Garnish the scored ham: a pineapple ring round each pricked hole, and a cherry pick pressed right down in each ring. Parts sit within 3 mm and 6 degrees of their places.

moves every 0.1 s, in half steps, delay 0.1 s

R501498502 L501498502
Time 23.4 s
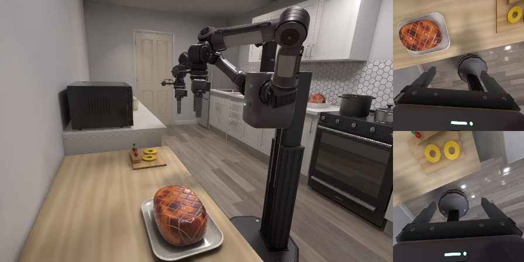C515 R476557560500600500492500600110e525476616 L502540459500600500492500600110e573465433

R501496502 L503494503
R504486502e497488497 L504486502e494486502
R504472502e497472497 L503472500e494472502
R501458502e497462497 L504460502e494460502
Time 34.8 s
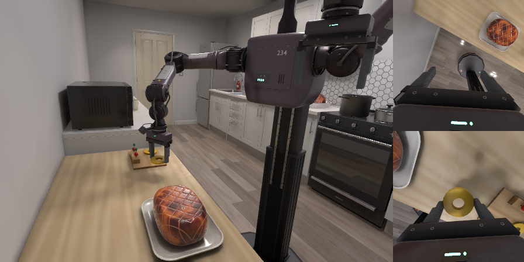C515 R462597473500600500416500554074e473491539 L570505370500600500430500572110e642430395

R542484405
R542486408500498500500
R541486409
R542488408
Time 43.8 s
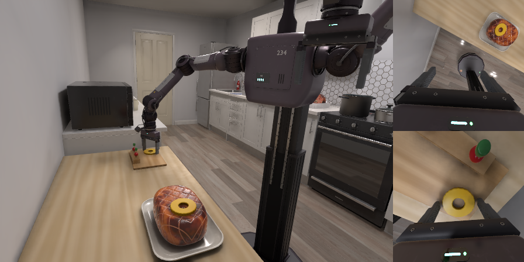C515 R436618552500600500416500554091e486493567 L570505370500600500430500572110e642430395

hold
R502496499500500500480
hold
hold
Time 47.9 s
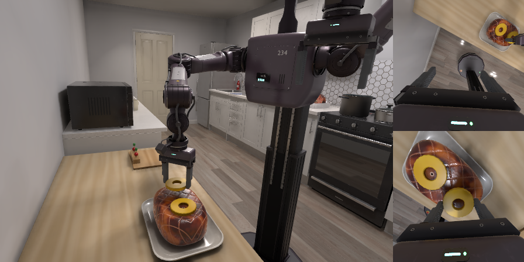C515 R486593415500600500408500538074e483496484 L570505370500600500430500572110e643430395

hold
hold
R498500504
hold
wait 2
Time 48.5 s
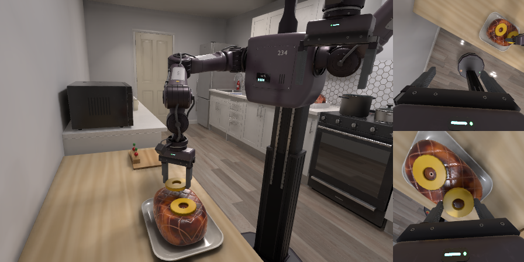C515 R486593415500600500408500538074e483497484 L571505369500600500430500572110e643430395

R496512495
R494524490
R495526491
R499520496
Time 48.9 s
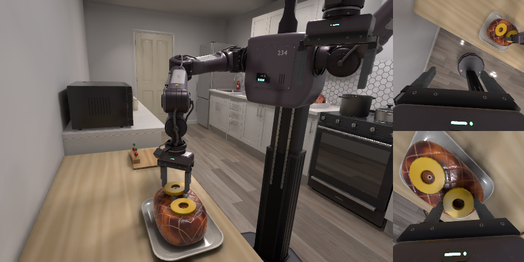C515 R485597413500600500408500538074e484498482 L571505370500600500430500572110e643430395

R501510502
R498502504500500500517
hold
hold
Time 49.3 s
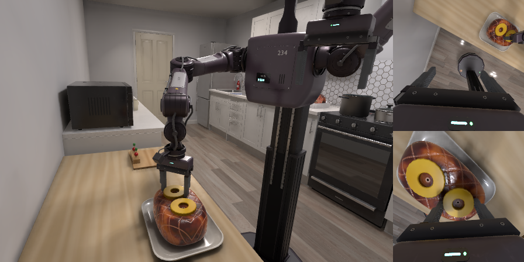C515 R485599413500600500408500538074e486500481 L571505370500600500430500572110e643430395

hold
hold
hold
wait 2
R501478504
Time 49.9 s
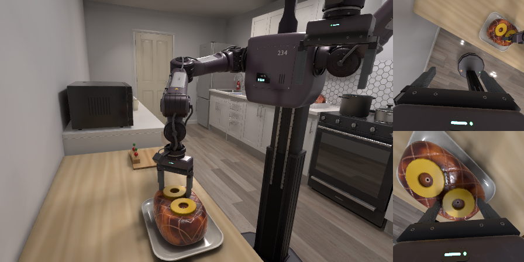C515 R485599413500600500408500538091e486500481 L571505369500600500430500572110e643430395

R499458508
R483454533
R467462560500500500460e465474554
R456474578498500501460e461476568
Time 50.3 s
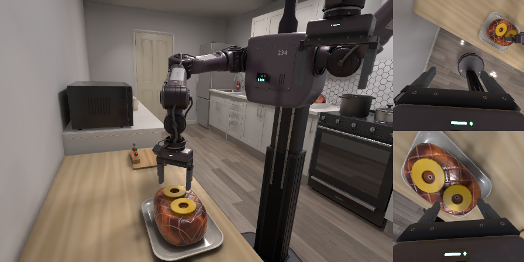C515 R484592416500600500408500538091e482496485 L571506369500600500430500572110e643430395

R451486590500500500460
R451494593
R451496590501500502500
R451498590500500503460
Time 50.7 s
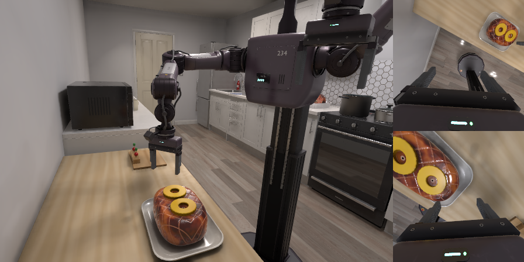C515 R473589434500600500408500538080e474492503 L570505370500600500430500572110e642431395

R451498590500500503466e488488571
R451500590
R451502590501500502500
R451504590503500503500
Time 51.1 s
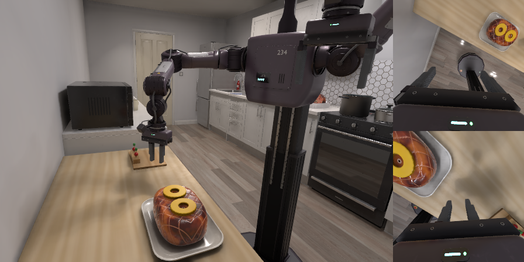C515 R462588454498600500408498538032e471490522 L570505370500600500430500572110e643430395

R450504588
R452504589501500502500
R452506589
R452506589500500503500e513492555
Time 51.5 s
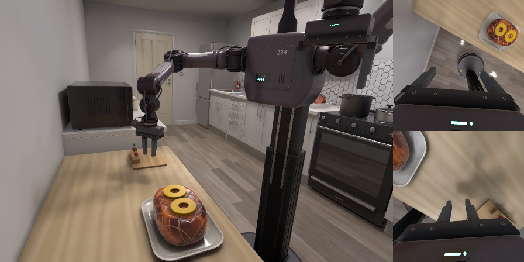C515 R450590474497600501408497538032e473490537 L570505370500600500430500572110e642430395

R452506589
R451508587500500503500
R450510588
R451512587501500502500
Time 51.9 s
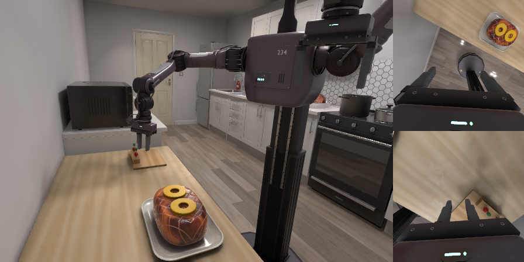C515 R439592493495600501408495538032e476489550 L570505370500600500430500572110e642430395

R456512583
R461514574
R467512560
R478510542
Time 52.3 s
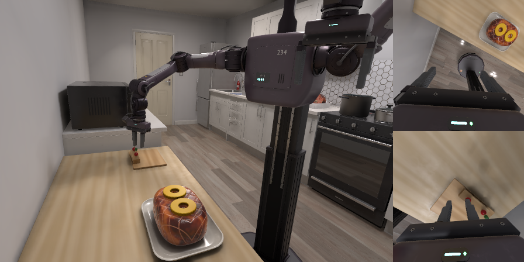C515 R428595512495600501408495538032e479490556 L570505370500600500430500572110e642430395

R488508526
R495502512
hold
R503498500
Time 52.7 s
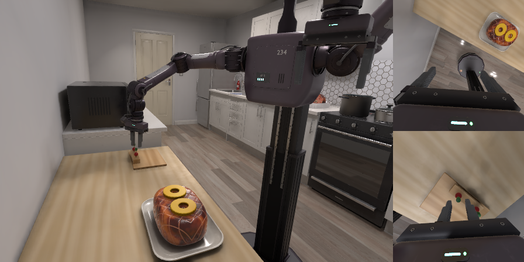C515 R425597519495600501408495538032e479490557 L570505370500600500430500572110e642430395

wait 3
R504496499
R505496496
hold
R504498499
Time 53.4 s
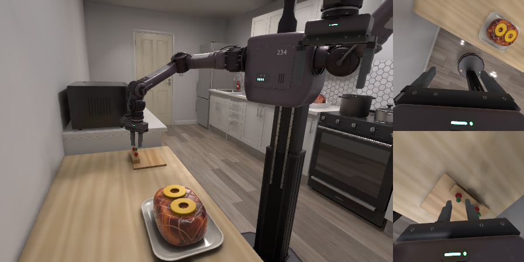C515 R425597518495600501408495538032e479490557 L570505370500600500430500572110e642430395

hold
hold
R501514502501500502500
R500530503
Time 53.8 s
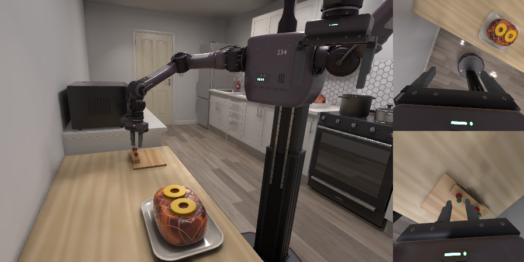C515 R425598518495600501408494538032e479490557 L570505370500600500430500572110e642430395

R501530502e489506478
R502520499
R502508499
hold
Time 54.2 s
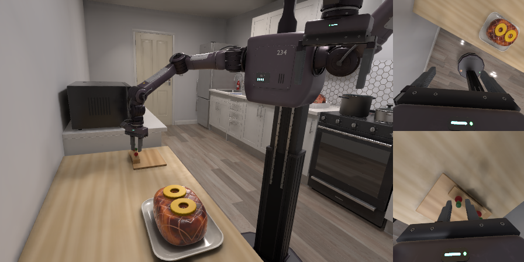C515 R424604518494600502408494538032e478491554 L570505370500600500430500572110e642430395

hold
R503498500500500500468
R503498500
hold
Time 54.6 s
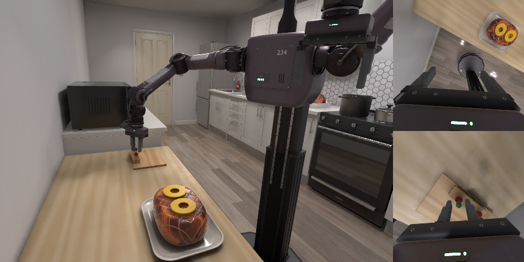C515 R424604518494600502408494538032e478492554 L570505370500600500430500572110e642430395

hold
hold
hold
hold
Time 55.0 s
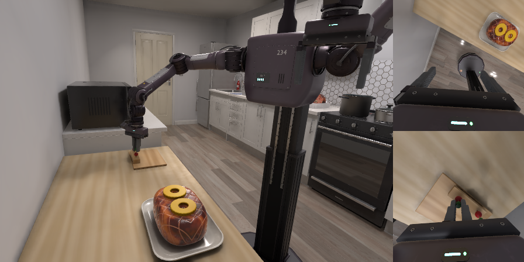C515 R424604518494600502408494538011e478492554 L570505370500600500430500572110e642430395

hold
R504472499
R509446495
R520438475
R532442451
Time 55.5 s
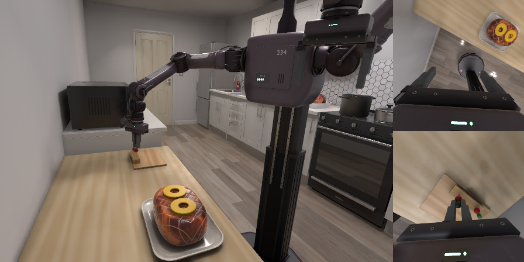C515 R425597517494600502408494538011e479490556 L570505370500600500430500572110e642430395

R541452431
R546462418
R550470414
R552474413e481490456 Le494500500
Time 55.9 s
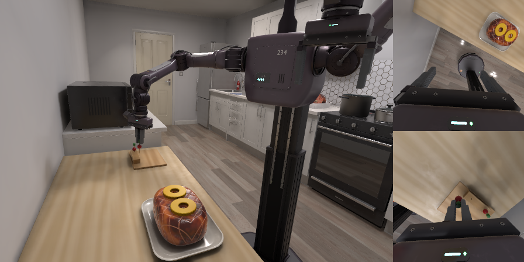C515 R434587501494600502408494538011e479488556 L570505370500600500430500572110e642430395

R552476413499502498500
R552478413
R552482413500500497500
R552484410
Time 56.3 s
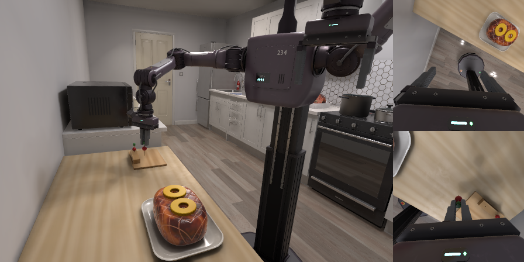C515 R445582482495600502408495539011e475486546 L570505370500600500430500572110e642430395

R552484410499500498500
R552486413497500497500e488494428
R552486410e493488419
R552488410499500498500e497482410 Le494500500
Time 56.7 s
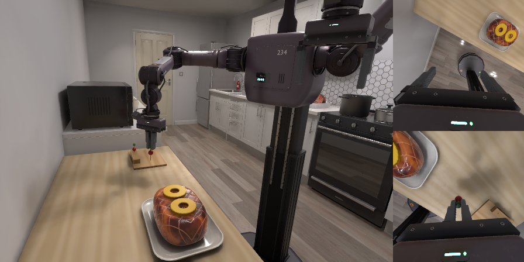C515 R456579461497600501408497539011e471486531 L570505370500600500430500572110e642430395

R552490413499500498500e504474410
R550490412e509480410
R550492412499498498500e515494410
R550492412e522498407
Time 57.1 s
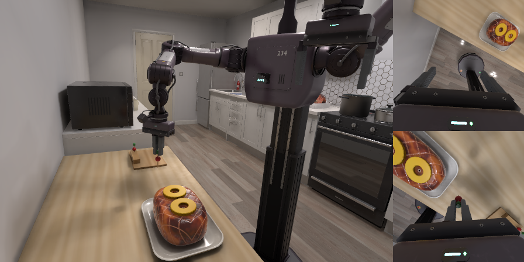C515 R467577441498600501408498538011e472481512 L570505370500600500430500572110e642430395

R550494412499500498500e530490406
R550496412e535494409
R552500413499500498500e540506412
R552502413
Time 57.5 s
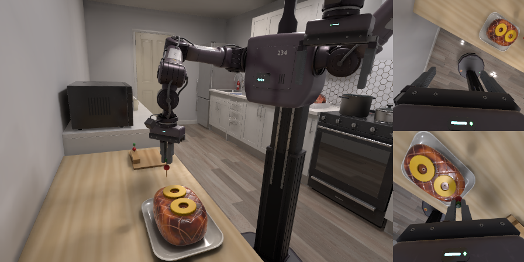C515 R478577421499600500408499538011e478480492 L570505370500600500430500572110e642430395

R550504414
R549510418
R542512429
R533514443
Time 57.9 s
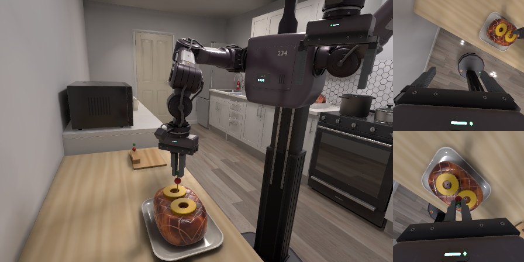C515 R489579401500600501408500538011e490484473 L571505369500600500430500572110e642430395

R523514462
R513512478
R505504493
hold
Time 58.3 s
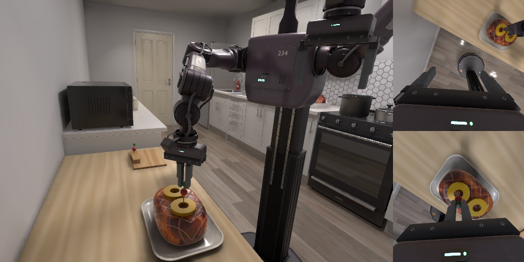C515 R494582392500600500408500538011e500488463 L571505369500600500430500572110e642430395

hold
R501498504
R501500504
R501504504
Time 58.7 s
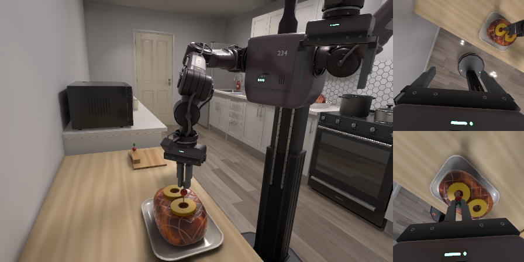C515 R494582392500600500408500538011e501488463 L570505370500600500430500572110e642430395

R502508506
R501510507
R498508507
R500508506
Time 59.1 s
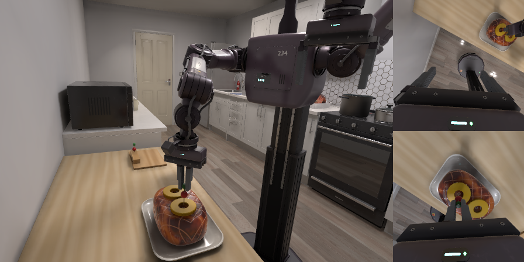C515 R494584393500600500408500538011e501489463 L571505369500600500430500572110e642430395

R501510504
R501510504
R501510504
R501510504
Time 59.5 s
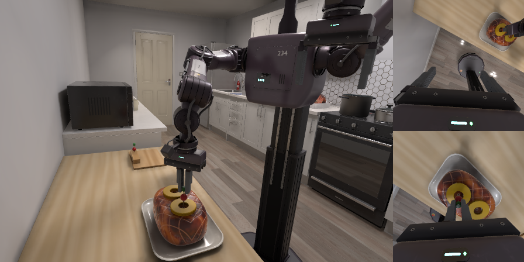C515 R494586393500600500408500538011e501491463 L571505369500600500430500572110e642430395

R500508506
R500508506
R500510506
R501510504
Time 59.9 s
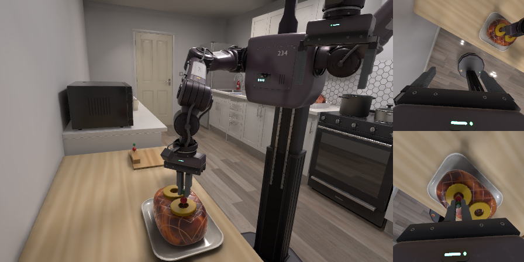C515 R494589393500600500408500538011e502492462 L571505369500600500430500572110e642430395

R502508506
R502508506
R501510504
R501510504
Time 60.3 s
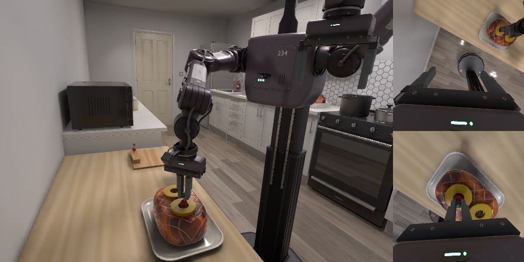C515 R494591393500600500408499538011e503494462 L571505369500600500430500572110e642430395

R501508504
R501506504
R501506504
R501510504
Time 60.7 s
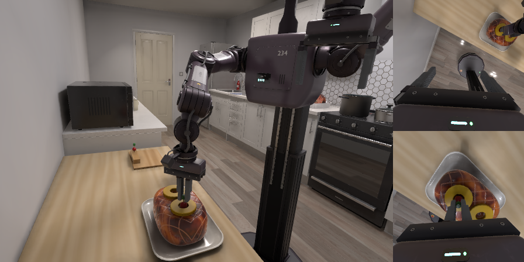C515 R494593393499600500408499538011e504495462 L571505370500600500430500572110e642430395

R501512504
R501516504
R500500503
R501496504
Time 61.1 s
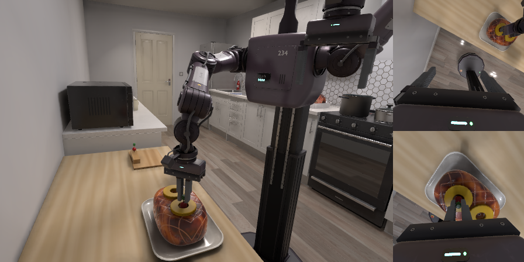C515 R493593393499600500408499538012e504496461 L571505370500600500430500572110e642430395

R501496504
hold
hold
hold
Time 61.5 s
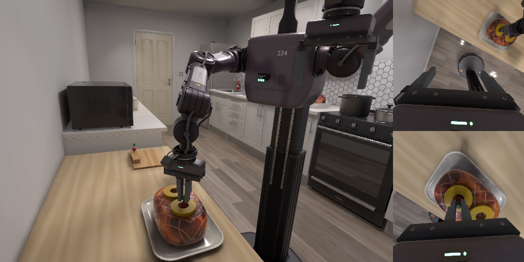C515 R493593393500600500408500538011e504496462 L570505369500600500430500572110e642430395

R502496506
R502494506
hold
hold
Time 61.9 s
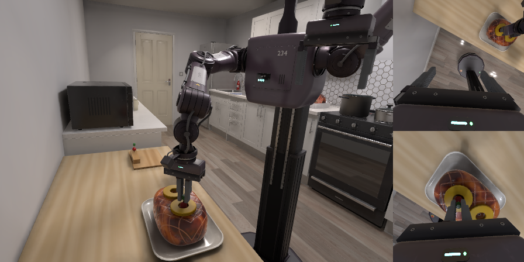C515 R493593393500600500407500538011e503495462 L570506369500600500430500572110e642430395

hold
R502496506
hold
hold
hold
R502496506500500500520
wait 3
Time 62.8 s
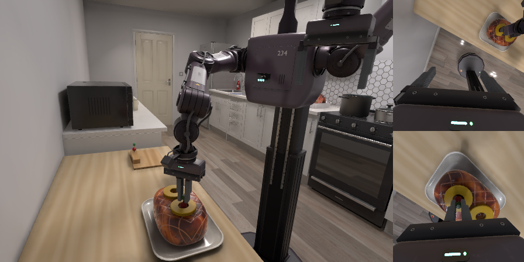C515 R493593393499600500407500538011e503495462 L570505369500600500430500572110e643430395

hold
hold
R500500506
hold
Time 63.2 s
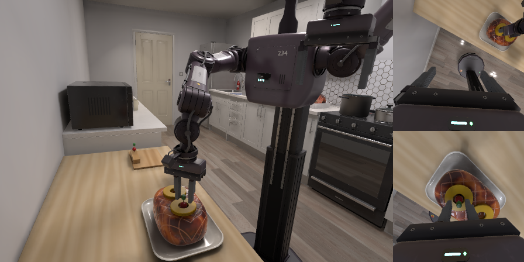C515 R494593393499600500407500538031e503495462 L571505370500600500430500572110e643430395

hold
hold
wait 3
R498498507
R498498510
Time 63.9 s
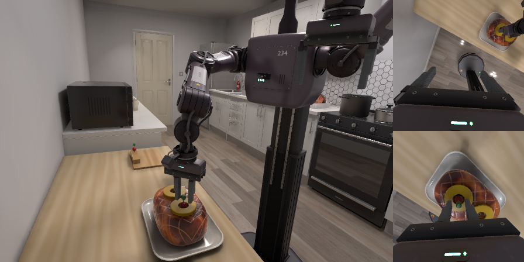C515 R494593393499600500407500538031e503495462 L571505369500600500430500572110e642430395

hold
hold
hold
R501476504
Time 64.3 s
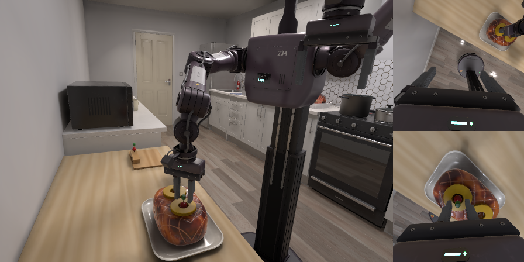C515 R493593394499600500407500538031e502495463 L570505370500600500430500572110e642430395

R498456510
R482456537
R467466568
R455478589
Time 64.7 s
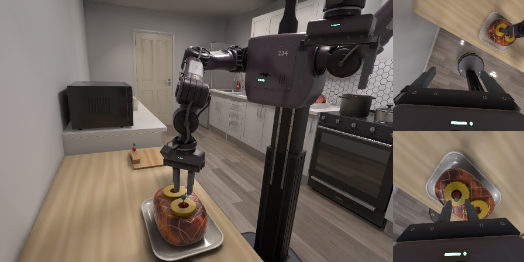C515 R492586396499600500407499538031e497491467 L571506369500600500430500572110e642430395

R452490597e435484580
R452496597e446482578
R452498594
R452500594501500502500
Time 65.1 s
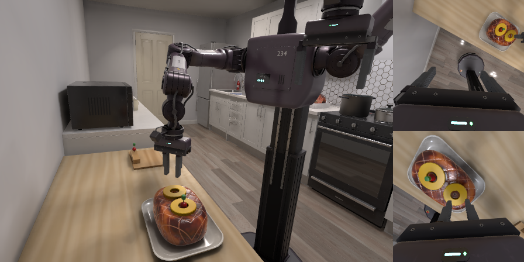C515 R481583417499600500408500538031e481486486 L570505370500600500430500572110e642430395

R452504597
R450502596
R450504596501500502500
R452504594e487490574
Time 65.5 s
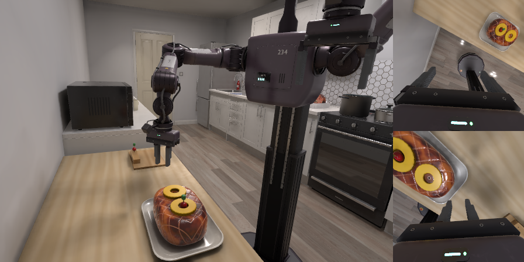C515 R470584437499600500408499538031e473485505 L571505369500600500430500572110e643430395

R452504594
R452506594501502502500
R452506594
R452508594501500502500
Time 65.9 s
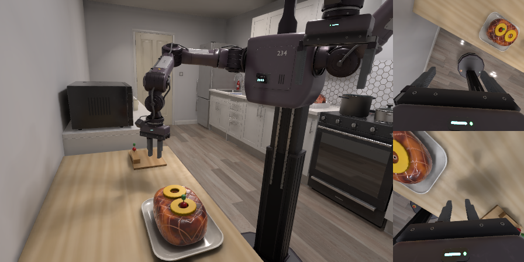C515 R459585458497600501408497538031e471483524 L570505370500600500430500572110e642430395

R451508593e508498562
R451508593501500502500e510496555
R452506594
R452508594500500503500
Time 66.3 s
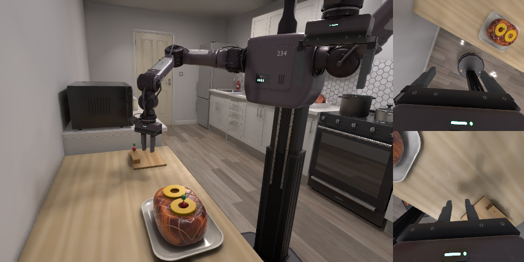C515 R448588479497600501408497538031e473483540 L570505370500600500430500572110e642431395

R452510594
R452510591503500503500
R452510591
R452510591
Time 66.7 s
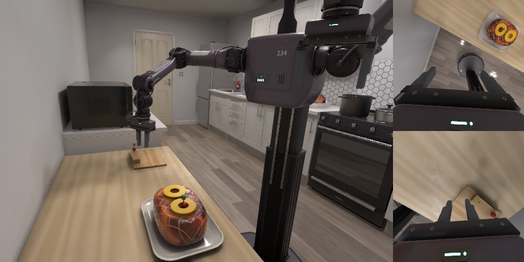C515 R437590500495600502408495538031e477485553 L570505370500600500430500572110e642430395

R452512591
R455512592
R455512589
R460514576
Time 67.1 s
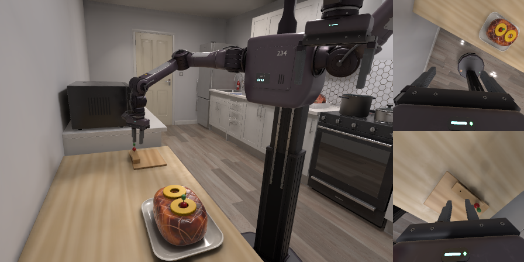C515 R425593521495600502408495538031e480487559 L570505370500600500430500572110e642430395

R468514564
R478510545
R488504529
R496500514
